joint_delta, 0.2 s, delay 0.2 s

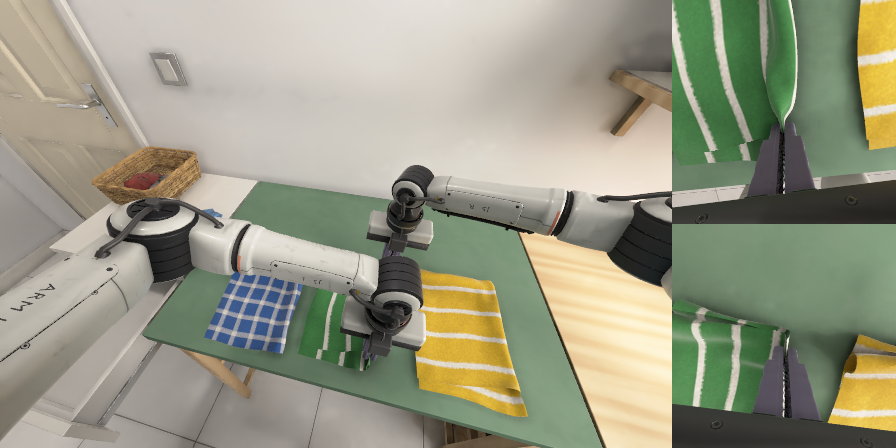R joints 79 28 -94 83 -100 76 69, 517 -129 817, 4 3 -100, -22 -97 -4, 3. L joints 76 -1 -102 95 -105 82 87, 321 -69 798, 0 4 -100, -22 -98 -4, 3. Torso joints 367. Base. Head 0 45. Camera 151 0 1338, 71 0 -71, 0 -100 0

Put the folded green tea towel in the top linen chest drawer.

R507499502508499504508497 L508500508505509509502498 B500500500 E500500
